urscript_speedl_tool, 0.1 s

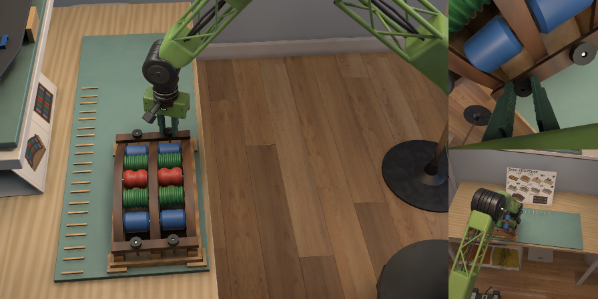R -134 1144 1126, 0 100 0, -97 0 24, 24. Base. Camera 2001, 1 73 68, 100 -1 0

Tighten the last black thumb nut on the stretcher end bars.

speedl(in_tool([0.002, 0.003, 0.001, -0.01, 0.00, 1.52]), a=5)
rq_move(215)
set_base([0.000, 0.000, 0.00])
